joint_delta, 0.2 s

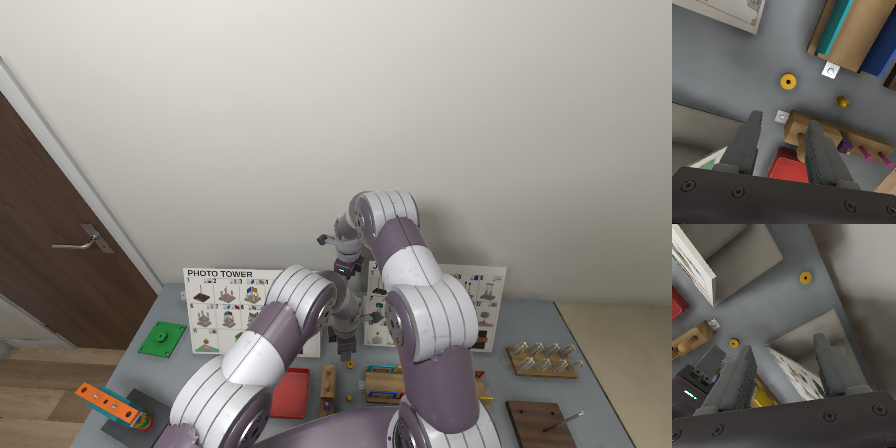R joints 3 41 27 76 0 37 127, 513 -212 1011, -1 0 -100, 77 -64 -1, 61. L joints -49 71 0 84 0 26 129, 360 -154 902, -1 2 -100, -98 18 2, 46. Torso joints 861. Base. Head -17 43. Camera 23 -27 1742, 70 -21 -69, -29 -96 0

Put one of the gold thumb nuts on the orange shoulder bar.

L493582502424503486508500 B500500500 E500500
